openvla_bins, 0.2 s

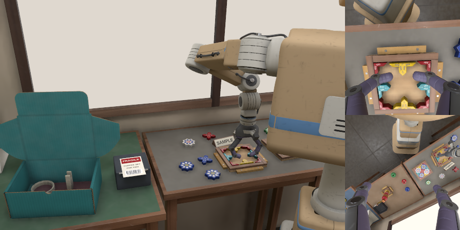R 659 -251 1058, 0 91 42, -93 -16 33, 126, tips 0 -74 146, 0 74 147. L 288 168 1287, 2 93 35, -97 10 -22, 36, tips 0 27 130, 0 -26 131. Base. Camera 732, 1 -90 -43

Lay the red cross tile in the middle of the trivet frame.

128 128 128 128 128 128 255 128 128 128 128 128 128 118 113 142 130 120 125 74 128 128 128 128 129 128 128 128 128
